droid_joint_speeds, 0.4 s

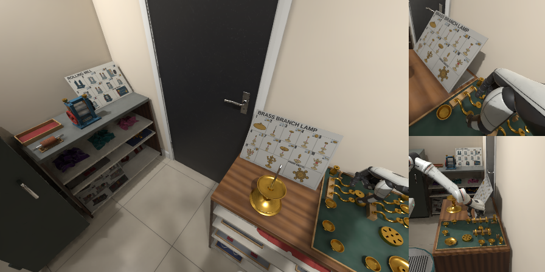R joints 26 43 83 38 57 -94, 725 -144 893, -5 25 -97, 92 38 5, 34, tips 21 27 176, 22 103 178, 9 61 105, -14 57 94, -30 55 84. Torso joints 517. Base. Camera 13 200 1591, 63 40 -67, 53 -85 0

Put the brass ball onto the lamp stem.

[0.11, 0.37, -0.49, -0.12, 0.15, 0.02, 0.77, 0.000, -0.003, 0.001, 0.000, 0.008, 0.002, -0.001, 0.001, -0.003, 0.000, 0.000, 0.002, 0.002, 0.000, 0.002, 0.000, 0.000, 0.000, 0.000]
